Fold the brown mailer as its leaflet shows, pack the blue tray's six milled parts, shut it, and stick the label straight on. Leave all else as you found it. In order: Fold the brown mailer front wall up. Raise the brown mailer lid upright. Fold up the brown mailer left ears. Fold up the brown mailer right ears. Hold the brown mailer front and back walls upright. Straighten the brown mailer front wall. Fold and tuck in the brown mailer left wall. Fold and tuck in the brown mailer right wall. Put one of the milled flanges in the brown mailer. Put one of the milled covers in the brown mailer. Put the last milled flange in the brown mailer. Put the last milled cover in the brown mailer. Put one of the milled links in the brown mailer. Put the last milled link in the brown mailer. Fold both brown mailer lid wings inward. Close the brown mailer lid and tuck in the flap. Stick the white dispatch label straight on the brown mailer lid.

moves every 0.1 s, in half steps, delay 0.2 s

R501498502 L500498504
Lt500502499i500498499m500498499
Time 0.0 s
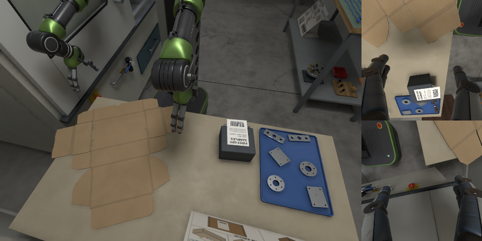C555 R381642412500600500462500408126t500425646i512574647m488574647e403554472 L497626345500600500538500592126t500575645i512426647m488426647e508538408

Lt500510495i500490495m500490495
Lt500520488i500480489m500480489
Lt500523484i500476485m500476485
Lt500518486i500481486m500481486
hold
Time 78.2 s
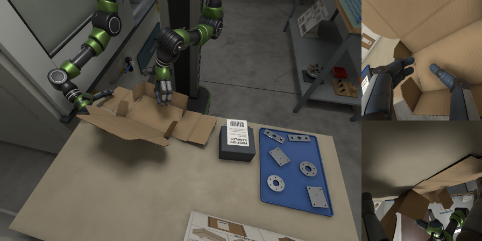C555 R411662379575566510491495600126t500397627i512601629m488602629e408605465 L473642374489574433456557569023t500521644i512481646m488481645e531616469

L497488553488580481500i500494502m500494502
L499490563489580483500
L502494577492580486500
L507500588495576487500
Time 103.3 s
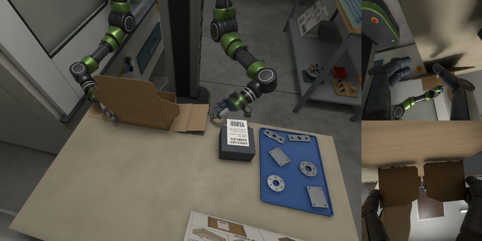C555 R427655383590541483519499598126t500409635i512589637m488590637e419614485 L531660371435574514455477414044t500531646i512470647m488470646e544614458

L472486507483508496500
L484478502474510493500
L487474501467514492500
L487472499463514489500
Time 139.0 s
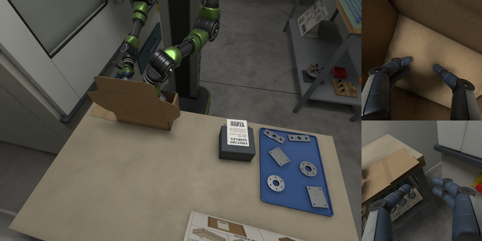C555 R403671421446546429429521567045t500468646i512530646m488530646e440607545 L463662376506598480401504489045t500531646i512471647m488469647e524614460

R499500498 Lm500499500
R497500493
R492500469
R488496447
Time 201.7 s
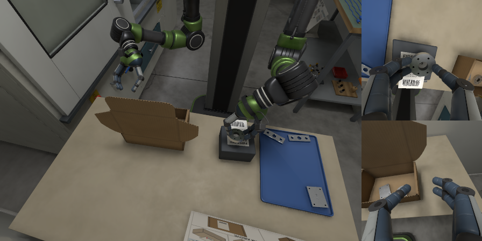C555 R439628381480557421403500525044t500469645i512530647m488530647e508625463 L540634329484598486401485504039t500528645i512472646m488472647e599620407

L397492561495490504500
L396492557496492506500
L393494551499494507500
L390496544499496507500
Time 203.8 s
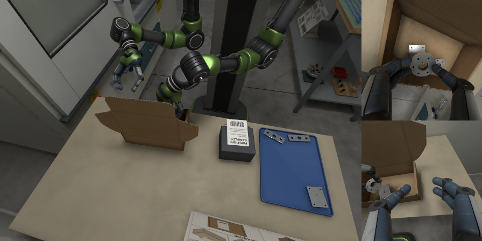C555 R439628381480557421403500525044t500469645i512530647m488530647e508625463 L479648355484598492402483492039t500528645i512472646m488472647e575614409

L503544501
L503520501
hold
L503506503
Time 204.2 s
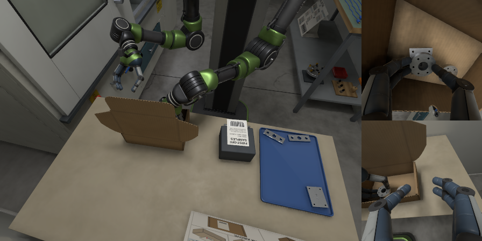C555 R439628381480557421403500525044t500469645i512530647m488530647e508625463 L479659355484599499402484490039t500528645i512472646m488472647e575613408

hold
hold
L503506503499500498500t500495499i500503500m500504500
Lt500501500i500501500m500501500
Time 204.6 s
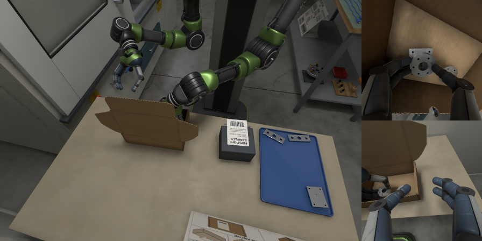C555 R439628381480557421403500525044t500469645i512530647m488530647e508625463 L479659355484599499402484490039t500528645i512472646m488472646e575613408

Lt500502500i500498500m500499500
Lt500503500i500497500m500497500
Lt500504500i500496500m500496500
Lt500507501i500493500m500493500
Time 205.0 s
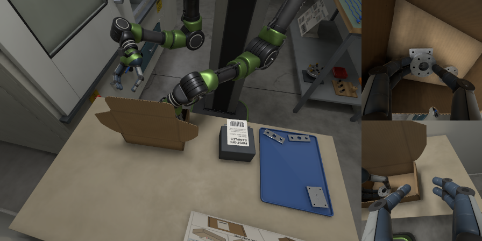C555 R439628381480557421403500525044t500469645i512530647m488530647e508625463 L479660355484599498402484490042t500530645i512471646m488471647e575614408

Lt500508501i500492500m500494500
Lt500507501i500495500
Li500498500
hold
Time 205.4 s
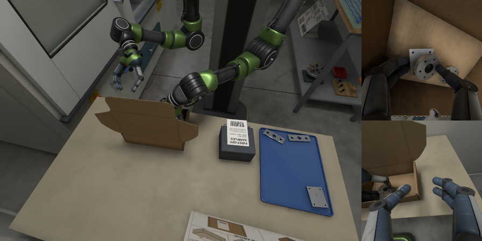C555 R439628381480557421403500525044t500469645i512530647m488530647e508625463 L479660355484599498402484490056t500538645i512464646m488465647e575614408

L501468502496500501500i500501500
L498412501488500503500
L513372499479500502500t500498500
L539362495472498500500t500497500
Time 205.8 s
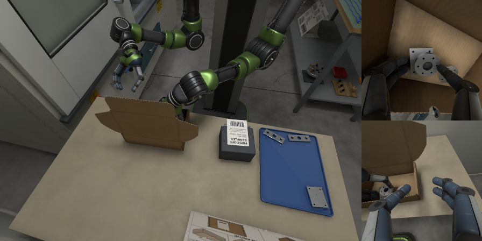C555 R439628381480557421403500525044t500469645i512530647m488530647e508625463 L479657355484599497402484491060t500541646i512463646m488464647e575614408

L581390491473496498500
L621432484478494494500
L649468479484492491500
L663488476487490488500
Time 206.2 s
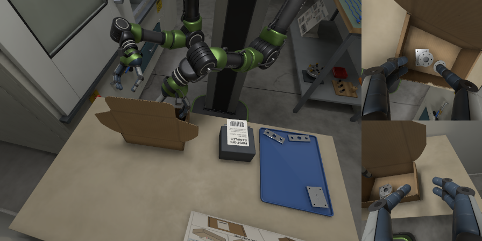C555 R439628381480557421403500525044t500469645i512530647m488530647e508625463 L490634353484597480402482492057t500538646i512464646m488464647e581617412

L662498468490492487500
L655504451491494484500
L647508431493498483500
L637510413495502483500
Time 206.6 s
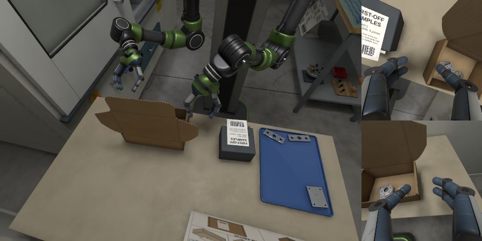C555 R439628381480557421403500525044t500469645i512530647m488530647e507625463 L518633346492596472401488488057t500538646i512464646m488464647e594622418

L630510400497504482500
L625510392497506486500
L621508389497508488500
L621506389496510491500
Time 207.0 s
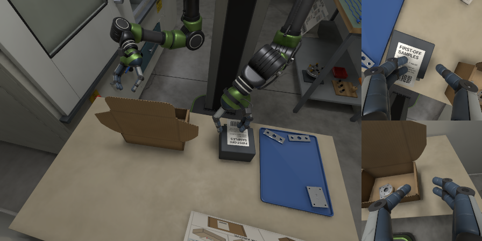C555 R439628381480557421403500525044t500469645i512530647m488530647e507625463 L542635328501595470400498490057t500538646i512464646m488464647e599622413

L622504391496512495500
L626504394497512497500
L630504399497512499500
L634506405497510499500
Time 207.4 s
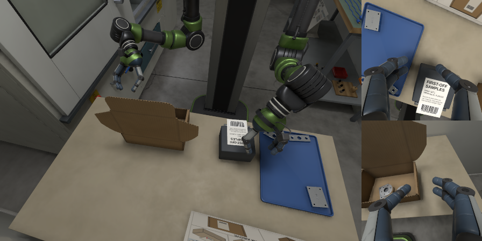C555 R439628381480557421403500525044t500469645i512530647m488530647e508625463 L564636308502595468400501498057t500538646i512464646m488464647e602619402

L637512413498510501500
L640522420503510501500
L632544432510510503500
L617574449520508501500
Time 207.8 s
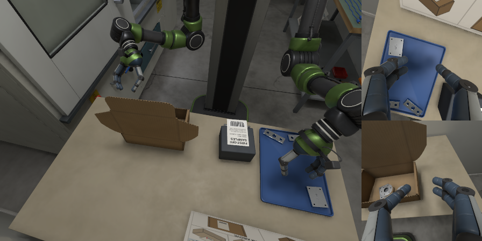C555 R439628381480557421403500525044t500469645i512530647m488530647e508625463 L588638291499595468400501504057t500538646i512464646m488464647e609614390

L584580468523504499500
L546558486518502497500
L516528496
hold
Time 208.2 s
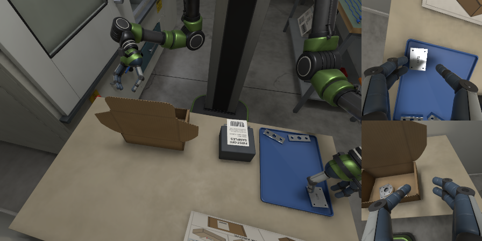C555 R439628381480557421403500525044t500469645i512530647m488530647e508625463 L604651283498598480400499508057t500538646i512464646m488464647e616607379

L499500503500500500500
hold
hold
hold
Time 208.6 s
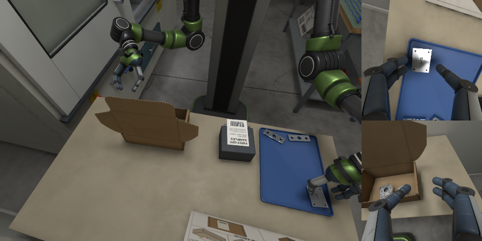C555 R439628381480557421403500525044t500469645i512530647m488530647e508625463 L605652283498598481400500509057t500538646i512464646m488464647e616606378

L498514505510500498500
L494528507520500496500
L493538505528500495500
L494538502528500495500
L497530503520500496500
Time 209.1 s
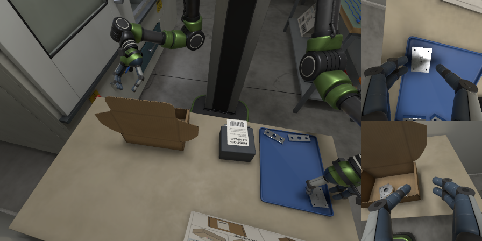C555 R439628381480557421403500525044t500469645i512530647m488530647e508625463 L604655284499599487400500509057t500538646i512464646m488464647e616605376

L497520503
L497510503
L493506505
L491504504
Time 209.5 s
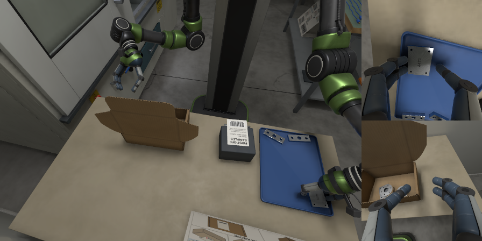C555 R439628381480557421403500525044t500469645i512530647m488530647e508625463 L604661284502600500400502509057t500538646i512464646m488464647e615599369

L490506502
hold
hold
L499504503t500503500
